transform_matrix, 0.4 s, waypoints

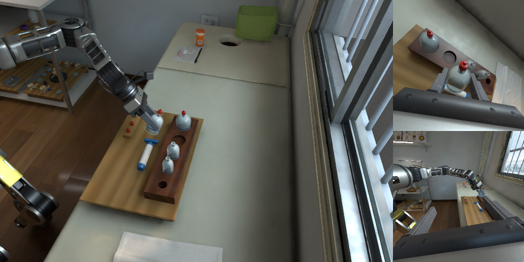R 423 -90 980, -17 98 -7, 95 18 25, 110. L 563 384 834, 64 12 -76, 47 -84 26, 47. Base. Camera 973 -232 1510, -28 66 -69, 90 43 5
right matrix: -0.256 0.952 -0.166 0.423 0.024 0.178 0.984 -0.090 0.966 0.248 -0.069 0.980; gripper: 0.110
left matrix: 0.611 0.471 0.636 0.563 0.524 -0.843 0.121 0.384 0.593 0.259 -0.762 0.834; gripper: 0.047
base: 0.000 0.000 0.000

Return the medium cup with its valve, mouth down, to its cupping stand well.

left matrix: 0.531 0.285 0.798 0.595 0.223 -0.956 0.193 0.420 0.818 0.076 -0.571 0.824; gripper: 0.038
